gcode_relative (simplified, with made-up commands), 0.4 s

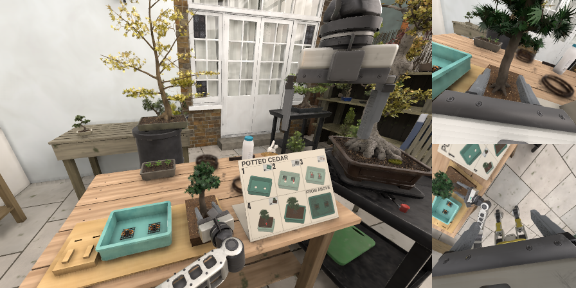R 454 -38 485, 0 0 -100, 0 -100 0, 110. L 553 245 107, 69 71 -13, 72 -70 3, 57. Base. Camera 126 34 569, 86 34 -39, 37 -93 0

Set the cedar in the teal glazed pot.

T2 G91 G1 X23.5 Y23.2 Z-4.2
